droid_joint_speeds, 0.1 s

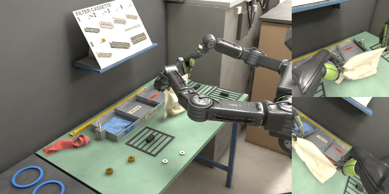R joints 81 37 -57 84 63 -79 41, 621 -179 210, 0 21 -98, 100 4 1, 0, tips 14 42 125, 26 46 124, 7 51 126, -10 43 56, -22 42 51. L joints 93 24 -85 68 91 -52 40, 642 19 193, -11 -45 -88, -97 23 1, 0, tips 17 -45 122, 24 -58 125, 7 -55 124, -10 -42 56, -22 -42 51. Torso joints 372. Base. Camera -11 1257 915, 48 -74 -48, -85 -52 -5

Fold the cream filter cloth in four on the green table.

[-0.25, 0.20, -0.01, 0.45, -0.10, 0.07, 0.24, 1.00, 0.000, 0.000, 0.000, 0.000, 0.000, 0.000, 0.000, 0.000, 0.000, 0.000, 0.000, 0.000, 0.000, 0.000, 0.000, -0.12, 0.22, -0.09, 0.49, -0.26, 0.16, 0.35, 1.00, 0.000, 0.000, 0.000, 0.000, 0.000, 0.000, 0.000, 0.000, 0.000, 0.000, 0.000, 0.000, 0.000, 0.000, 0.000, 0.000, 0.000, 0.000, 0.00]
